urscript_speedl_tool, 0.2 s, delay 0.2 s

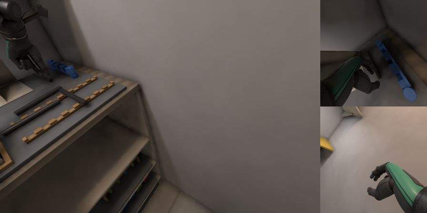R 171 -309 66, -8 77 63, -10 -64 76, 27, tips 15 26 124, 24 68 125, 6 68 125, -10 40 67, -21 39 59. L -478 207 506, 13 99 -8, 85 -15 -51, 27, tips 15 -25 124, 24 -68 126, 7 -68 125, -10 -40 66, -22 -39 60. Base. Head 22 23. Camera 264, -9 65 75, 99 13 0

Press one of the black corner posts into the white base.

speedl(in_tool([0.000, 0.000, 0.000, 0.00, 0.00, 0.00]), a=5) # right
rq_move(185) # right
set_thumb([0.000, 0.000, 0.000]) # right
set_index([0.000, 0.000, 0.000]) # right
set_middle([0.000, 0.000, 0.000]) # right
set_ring([0.000, 0.000, 0.000]) # right
set_little([0.000, 0.000, 0.000]) # right
speedl(in_tool([0.001, 0.001, 0.006, 0.00, 0.00, 0.00]), a=5) # left
rq_move(182) # left
set_thumb([0.000, 0.000, 0.000]) # left
set_index([0.000, 0.000, 0.000]) # left
set_middle([0.000, 0.000, 0.000]) # left
set_ring([0.000, 0.000, 0.000]) # left
set_little([0.000, 0.000, 0.000]) # left
set_base([0.000, 0.000, 0.00])
set_head([0.00, 0.00])
